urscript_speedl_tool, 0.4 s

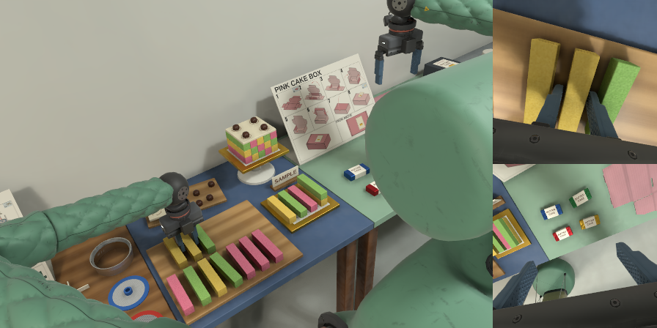R 373 499 1075, -1 100 0, 93 0 36, 110. L -275 832 806, 0 100 1, 84 0 54, 34. Camera 1642, -7 58 81, 99 12 0

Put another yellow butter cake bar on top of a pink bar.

speedl(in_tool([-0.001, 0.000, 0.000, 0.00, 0.00, 0.00]), a=5) # right
rq_move(0) # right
speedl(in_tool([-0.002, -0.001, 0.002, 0.00, -0.01, 0.00]), a=5) # left
rq_move(203) # left
